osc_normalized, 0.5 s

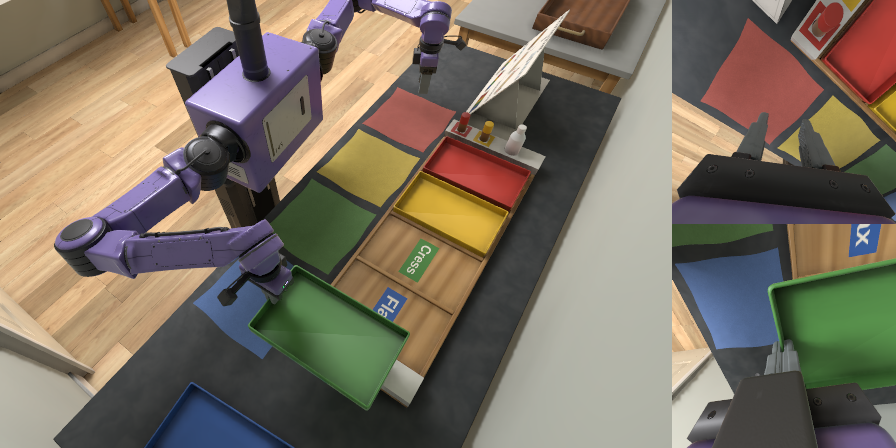R 341 -399 1001, -1 0 -100, 100 -5 -1, 3. L 340 430 991, 0 0 -100, 39 -92 0, 44. Base. Camera 654 -631 1800, -30 48 -83, 87 50 -3

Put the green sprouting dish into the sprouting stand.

[0.148, 0.505, -0.003, 0.000, -0.004, -0.024, 0.99, 0.000, 0.000, 0.000, 0.000, 0.000, 0.000, 0.07, 0.000, 0.000, 0.000]
